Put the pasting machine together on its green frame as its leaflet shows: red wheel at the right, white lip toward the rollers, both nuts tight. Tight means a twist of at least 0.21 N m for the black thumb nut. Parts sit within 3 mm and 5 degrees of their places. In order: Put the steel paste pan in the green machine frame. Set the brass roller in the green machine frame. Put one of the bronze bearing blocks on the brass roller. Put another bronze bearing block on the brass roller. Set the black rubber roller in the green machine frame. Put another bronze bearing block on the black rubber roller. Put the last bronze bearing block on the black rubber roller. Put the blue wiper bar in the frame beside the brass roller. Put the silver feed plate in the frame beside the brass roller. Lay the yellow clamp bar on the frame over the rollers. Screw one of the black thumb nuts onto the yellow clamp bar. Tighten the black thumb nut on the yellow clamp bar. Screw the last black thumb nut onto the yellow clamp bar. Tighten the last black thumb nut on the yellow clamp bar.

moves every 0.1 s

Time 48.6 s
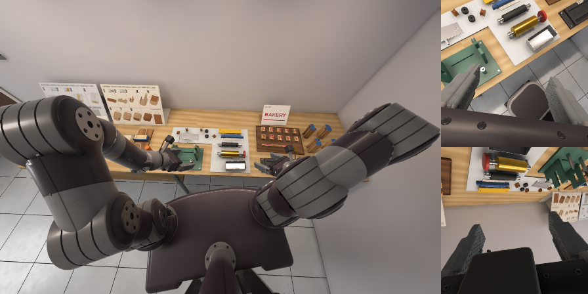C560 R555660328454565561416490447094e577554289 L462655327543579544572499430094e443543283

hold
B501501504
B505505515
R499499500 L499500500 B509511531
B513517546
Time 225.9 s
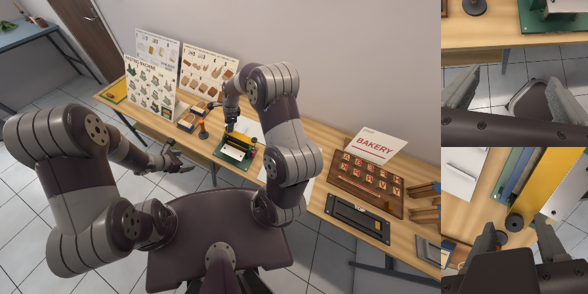C560 R513650370499600502517503401056e531551316 L463659326543579544572499430094e443547282

R502462476511500503500
R502464469513500504500
R502468466513500504500
R502472466511500504500
R502477472508500503500e513485457
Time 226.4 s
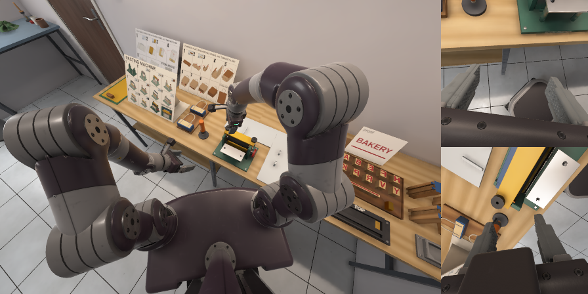C560 R514632356492597525516526405056e538537289 L463659327543579544572499430094e443547283

R502483481505500502500e510488471 Le500499500
R501491490502500501500
R500497496
hold
hold
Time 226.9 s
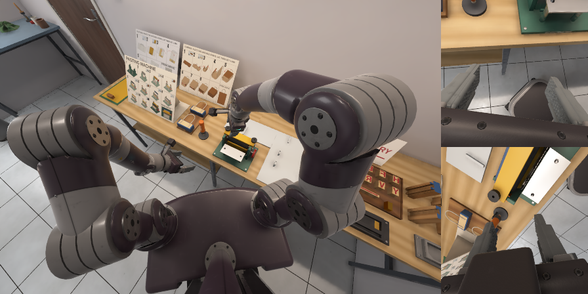C560 R514629351490595529516531406056e541535281 L463660327543579544572499430094e443548283

hold
hold
hold
hold
hold
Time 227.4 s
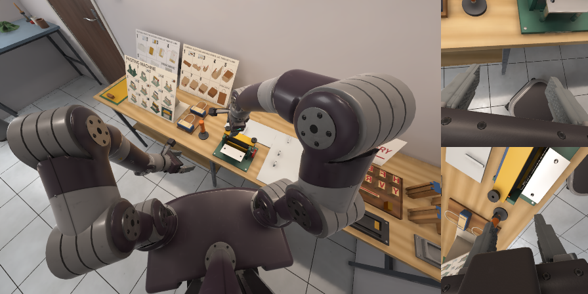C560 R514629351490595529516530406056e541535281 L463660327543579544572499430094e443548283

hold
hold
hold
hold
hold
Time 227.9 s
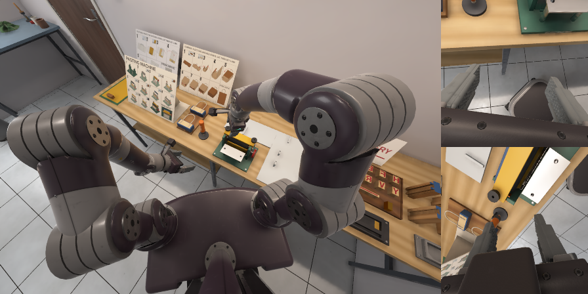C560 R514629351490595529516530406056e541535281 L463660327543579544572499430094e443548283

done
